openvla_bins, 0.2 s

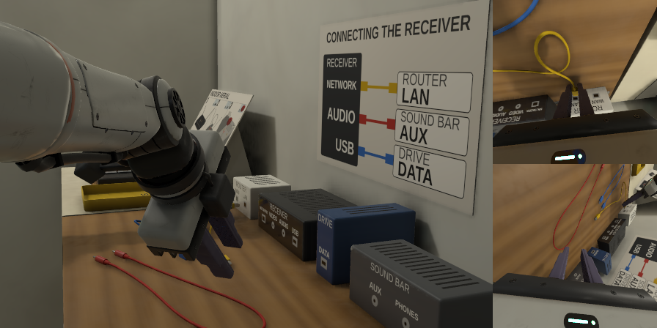R -24 111 659, 26 58 77, 26 -81 53, 30. L -52 95 1222, 56 75 33, -32 -17 93, 15. Camera 338, 0 -98 -18

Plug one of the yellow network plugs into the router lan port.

128 128 128 128 128 128 59 132 128 127 128 128 128 0
